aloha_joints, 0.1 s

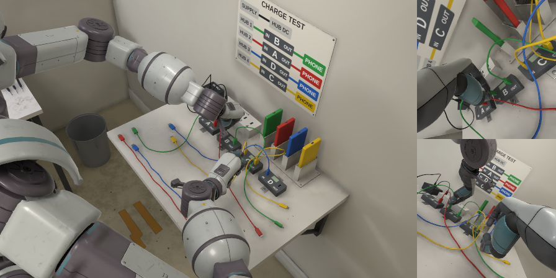R joints 59 57 -88 123 -29 -54 96, 608 -128 900, 56 14 -82, 79 20 57, 10, tips 24 37 133, 26 80 135, 9 54 93. L joints 81 29 -94 95 27 -84 68, 732 83 871, 0 38 -93, -100 1 0, 0, tips 24 -51 152, 28 -72 154, 9 -54 93. Torso joints 543. Base. Camera 73 -696 1882, 41 55 -73, 80 -60 0
[1.417, 0.498, -1.645, 1.652, 0.474, -1.467, 1.191, 0.00, 0.024, -0.051, 0.152, 0.028, -0.072, 0.154, 0.009, -0.054, 0.093, 1.024, 0.992, -1.536, 2.142, -0.500, -0.946, 1.681, 0.09, 0.024, 0.037, 0.133, 0.026, 0.080, 0.135, 0.009, 0.054, 0.093, 0.543, 0.000, 0.000, 0.000]

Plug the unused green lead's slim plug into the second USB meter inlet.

[1.419, 0.490, -1.657, 1.645, 0.479, -1.476, 1.210, 0.00, 0.025, -0.060, 0.149, 0.028, -0.063, 0.151, 0.009, -0.054, 0.093, 1.025, 0.991, -1.536, 2.141, -0.499, -0.946, 1.681, 0.08, 0.024, 0.037, 0.133, 0.026, 0.080, 0.135, 0.009, 0.055, 0.092, 0.543, 0.000, 0.000, 0.000]
